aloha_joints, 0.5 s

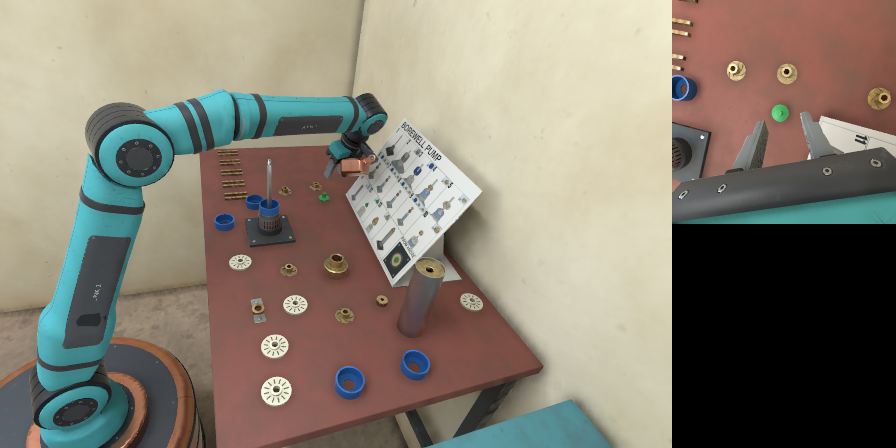R joints -34 18 78 24 87 81, 647 511 107, -27 30 -91, 75 66 0, 43. Camera 559 -475 624, 9 81 -58, 99 -4 11
[-0.602, 0.320, 1.358, 0.415, 1.520, 1.421, 0.39]

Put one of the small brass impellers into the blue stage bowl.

[-0.715, 0.325, 1.426, 0.443, 1.359, 1.584, 0.37]
